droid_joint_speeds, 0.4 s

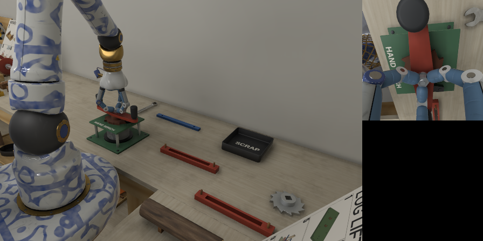R joints -36 13 -1 121 1 47 58, 363 206 107, 0 0 -100, 91 -41 0, 15, tips 0 -14 131, 15 8 133, -15 7 133. Torso joints 534. Base. Camera -86 -556 517, 63 63 -46, 71 -70 3

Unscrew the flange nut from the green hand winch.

[0.26, -0.01, 0.30, 0.01, -0.10, -0.01, -1.92, 1.00, 0.000, 0.000, 0.000, 0.000, 0.000, 0.000, 0.000, 0.000, 0.000, 0.000, 0.000, 0.000, 0.000]
